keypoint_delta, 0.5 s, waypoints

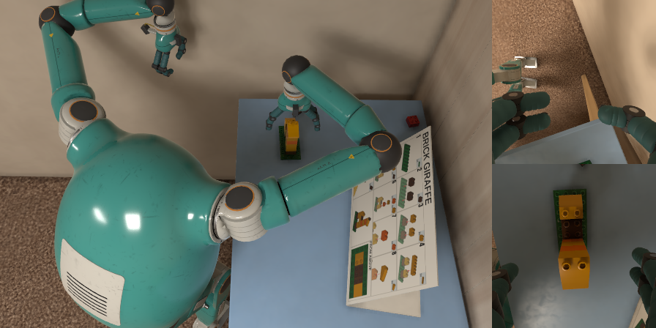R 117 1111 796, 3 100 0, 100 -3 2, 123, tips 0 -70 146, 12 70 147, -12 70 147. L -239 1052 981, -1 100 -1, 47 1 88, 45, tips 0 32 129, 12 -30 130, -12 -30 130. Base. Camera 1253, -2 86 51, 100 2 0

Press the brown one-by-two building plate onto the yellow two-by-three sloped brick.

R510477543541499470458501538t500515500i500478500m500478500 L500500500503500504497500496t500500500i500500500m500500500 B500500500
